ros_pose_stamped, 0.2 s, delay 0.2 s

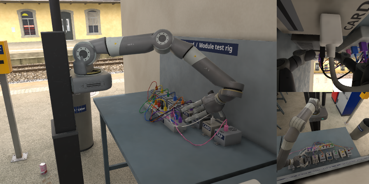R 623 -221 80, -2 74 -67, -100 0 3, 33, tips 0 -30 164, 30 113 166, 0 27 167, -30 115 165. Base. Camera -128 -1163 554, 36 89 -28, 93 -38 -3
pose: {position: {x: 0.6231, y: -0.2208, z: 0.0802}, orientation: {x: -0.642, y: 0.651, z: 0.296, w: 0.277}}
gripper: {position: 0.0331}
thumb: {thumb_x: 0.0000, thumb_y: -0.0297, thumb_z: 0.1637}
index: {index_x: 0.0303, index_y: 0.1130, index_z: 0.1663}
middle: {middle_x: 0.0000, middle_y: 0.0267, middle_z: 0.1666}
ring: {ring_x: -0.0303, ring_y: 0.1154, ring_z: 0.1647}
base: {forward: 0.0000, left: 0.0000, turn_left: 0.000}

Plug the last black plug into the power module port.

pose: {position: {x: 0.6228, y: -0.2314, z: 0.1142}, orientation: {x: -0.642, y: 0.651, z: 0.296, w: 0.277}}
gripper: {position: 0.0598}
thumb: {thumb_x: 0.0000, thumb_y: -0.0430, thumb_z: 0.1659}
index: {index_x: 0.0303, index_y: 0.1244, index_z: 0.1573}
middle: {middle_x: 0.0000, middle_y: 0.0412, middle_z: 0.1690}
ring: {ring_x: -0.0303, ring_y: 0.1245, ring_z: 0.1572}
base: {forward: -0.0001, left: 0.0000, turn_left: 0.000}
